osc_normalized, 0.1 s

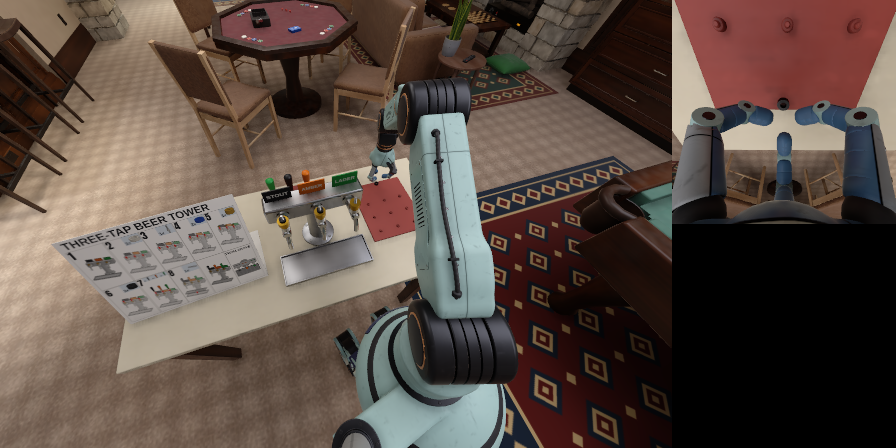R 521 -296 55, 0 0 -100, 66 75 0, 27, tips 0 -22 132, 19 11 132, -18 11 132. Base. Camera 33 176 741, 46 -26 -85, -49 -87 0

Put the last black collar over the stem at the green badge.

[0.000, -0.001, -0.052, 0.000, 0.000, 0.000, 0.62, 0.000, 0.000, 0.000, 0.000, 0.000, 0.000, 0.000, 0.000, 0.000, 0.000, 0.000, 0.000]
